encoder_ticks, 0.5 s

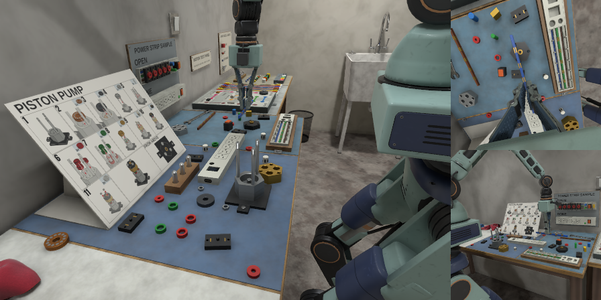R joints 16 41 -17 105 20 38 38, 456 -233 115, 1 2 -100, -99 -11 -1, 5. Torso joints 362. Base. Camera 158 589 368, 37 -82 -44, -92 -40 -3
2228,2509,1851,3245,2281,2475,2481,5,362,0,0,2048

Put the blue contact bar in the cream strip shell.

2346,2463,1883,3414,2302,2362,2331,0,362,0,0,2048
